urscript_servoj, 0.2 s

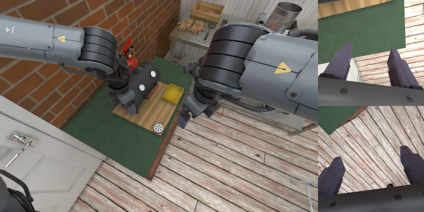R joints 136 4 -119 97 -58 42 -59, 453 17 404, 1 3 -100, 89 -46 -1, 94. L joints -37 137 40 123 -63 26 -44, 415 270 332, 0 0 -100, -39 -92 0, 60. Torso joints 558. Base. Camera 221 30 796, 47 23 -85, 44 -90 0
servoj([2.3668, 0.0752, -2.0712, 1.6855, -1.0041, 0.7308, -1.0291]) # right
rq_move(0) # right
servoj([-0.6450, 2.3886, 0.6921, 2.1414, -1.0987, 0.4451, -0.7718]) # left
rq_move(92) # left
set_torso([0.558])
set_base([0.000, 0.000, 0.0000])

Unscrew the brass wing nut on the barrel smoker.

servoj([2.3673, 0.0736, -2.0728, 1.6807, -1.0041, 0.7321, -1.0320]) # right
servoj([-0.6441, 2.3892, 0.6908, 2.1372, -1.0984, 0.4464, -0.7763]) # left
set_base([0.002, 0.000, 0.0032])
